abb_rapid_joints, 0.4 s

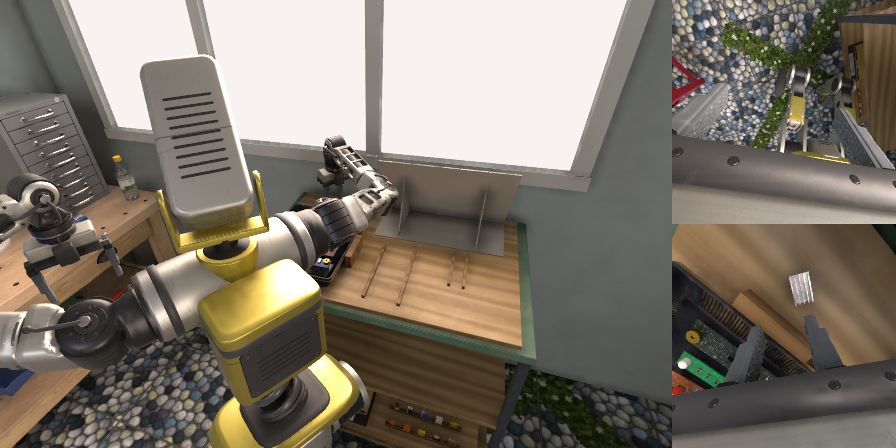R joints 48 62 -28 67 -116 93 -4, 485 -537 104, 17 0 -99, -7 -100 -1, 42. L joints 118 65 -86 131 -61 104 -110, 290 230 278, 0 0 -100, 0 -100 0, 110. Torso joints 366. Base. Camera -480 136 768, 68 -48 -56, -60 -80 -5
T_ROB_R: MoveAbsJ [47.9,61.8,-27.8,67.4,-115.6,93.4,-3.7], vmax, fine, tool0;
T_ROB_R: g_MoveTo 41.9;
T_ROB_L: MoveAbsJ [118.2,65.0,-86.1,130.6,-61.3,103.8,-110.3], vmax, fine, tool0;
T_ROB_L: g_MoveTo 110.0;
Set_torso [365.7];
Set_base [0.0,0.0,0.0];

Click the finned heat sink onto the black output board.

T_ROB_R: MoveAbsJ [53.3,56.6,-30.8,53.5,-120.1,88.9,-10.5], vmax, fine, tool0;
